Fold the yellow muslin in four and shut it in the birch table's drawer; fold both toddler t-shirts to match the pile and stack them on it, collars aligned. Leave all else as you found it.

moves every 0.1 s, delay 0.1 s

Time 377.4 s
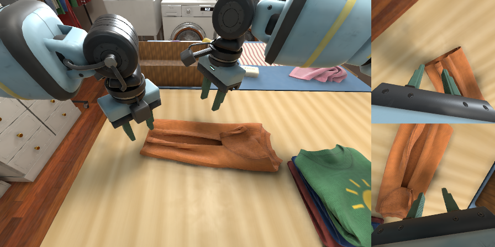C548 R515568337489599504445491583043e585520293 L470573314495600506581501559043e398524292

R488500501501487501503 L502502495501518501500
R488500501501486501500 L502502495501518501500
R487501501501486501500 L502502496501517501500
R487501501500487501500 L502502496500517501500
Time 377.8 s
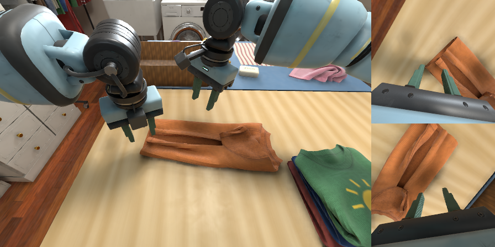C548 R510568338487599503429489570046e581522295 L471574312495600508593502535043e398525292

R486501501500487501500 L502503496500516501500
R483502500500485500500 L501503497501515501500
R480503499500484500500 L502502497501514501500
R476504498499483500500e476501504 L501502497500513501500
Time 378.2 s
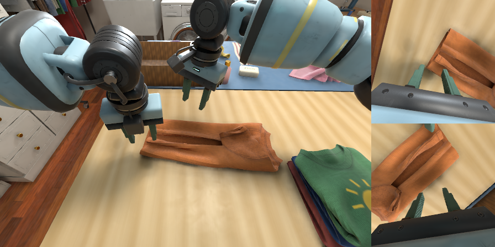C548 R504569338486599500417488555046e577523296 L471575311495599510599503516043e398526292

R473506497499482500500e472502503 L501503497500512501500e501499501
R471507497499481500500e470504503 L501503497500511501500
R470508496498481500500 L502502498501510501500
R471509496498483500500 L501503498500508500500
